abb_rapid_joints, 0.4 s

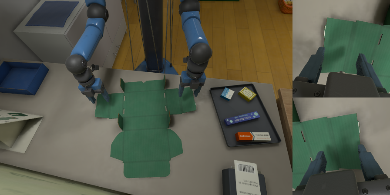R joints 0 18 79 6 -88 -7, 584 -187 72, 16 11 -98, 14 -99 -9, 64. L joints 5 8 94 4 -91 4, 523 240 73, 18 -6 -98, 14 -99 9, 64. Torso joints 757. Base. Camera 911 143 719, -47 -14 -87, -11 99 -9
T_ROB_R: MoveAbsJ [-0.4,18.4,78.9,6.5,-88.2,-7.0], vmax, fine, tool0;
T_ROB_R: g_MoveTo 64.1;
T_ROB_L: MoveAbsJ [5.4,7.7,93.6,4.4,-91.1,3.7], vmax, fine, tool0;
T_ROB_L: g_MoveTo 64.1;
Set_torso [757.0];
Set_base [0.0,0.0,0.0];

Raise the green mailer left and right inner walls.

T_ROB_R: MoveAbsJ [2.1,19.5,68.1,7.2,-78.8,-10.6], vmax, fine, tool0;
T_ROB_L: MoveAbsJ [8.4,7.4,84.7,5.5,-82.2,-0.1], vmax, fine, tool0;
